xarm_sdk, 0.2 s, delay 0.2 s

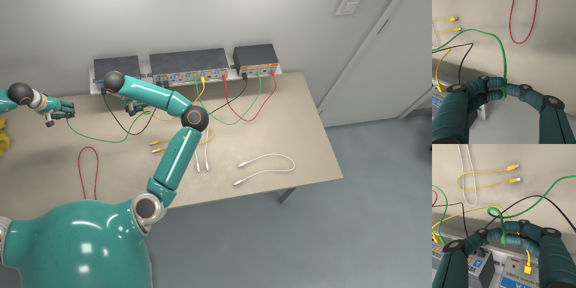R 528 -255 211, 14 -32 -94, 0 95 -32, 2, tips 0 -11 131, 12 7 131, -12 9 132. L 532 32 215, 18 -33 -93, 0 94 -34, 1, tips 0 10 131, 12 -7 131, -12 -9 132. Base. Camera -219 -278 1347, 42 -18 -89, -22 -97 10
right.set_servo_cartesian([527.5, -255.1, 210.7, -161.0, 7.4, -177.5])
right.set_gripper_position(10)
right.move_thumb(0.0, -10.9, 130.7)
right.move_index(11.5, 6.8, 131.4)
right.move_middle(-11.5, 8.6, 132.0)
left.set_servo_cartesian([532.1, 32.0, 215.2, -160.1, 9.5, -176.4])
left.set_gripper_position(10)
left.move_thumb(0.0, 10.5, 131.1)
left.move_index(11.5, -7.3, 131.5)
left.move_middle(-11.5, -8.9, 132.2)
base.move(0.0, 0.0, 0.0)

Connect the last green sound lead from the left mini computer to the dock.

right.set_servo_cartesian([527.2, -256.7, 210.6, -161.1, 7.5, -177.5])
right.set_gripper_position(0)
right.move_thumb(0.0, 14.0, 108.5)
right.move_index(11.5, -14.2, 115.3)
right.move_middle(-11.5, -14.4, 114.9)
left.set_servo_cartesian([531.6, 30.4, 215.6, -160.2, 9.6, -176.4])
left.set_gripper_position(0)
left.move_thumb(0.0, -15.4, 107.9)
left.move_index(11.5, 13.5, 116.3)
left.move_middle(-11.5, 15.1, 115.0)
base.move(-4.5, -42.2, -0.2)
